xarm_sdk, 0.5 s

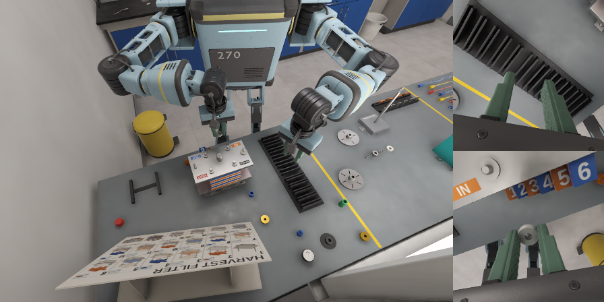R 425 -91 148, 0 0 -100, 21 -98 0, 22. L 538 153 162, 1 0 -100, -70 -72 -1, 33. Base. Camera 916 -37 726, -57 -3 -82, -1 100 -4
right.set_servo_cartesian([425.3, -90.6, 147.8, 180.0, -0.3, 11.9])
right.set_gripper_position(170)
left.set_servo_cartesian([538.2, 153.0, 162.3, -179.7, -0.2, -44.3])
left.set_gripper_position(252)
base.move(0.0, 0.0, 0.0)

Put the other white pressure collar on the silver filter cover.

right.set_servo_cartesian([512.3, -134.3, 198.9, 180.2, -0.1, 21.2])
right.set_gripper_position(0)
left.set_servo_cartesian([538.1, 152.8, 162.2, -179.7, -0.1, -44.3])
base.move(-0.2, 0.1, 0.0)
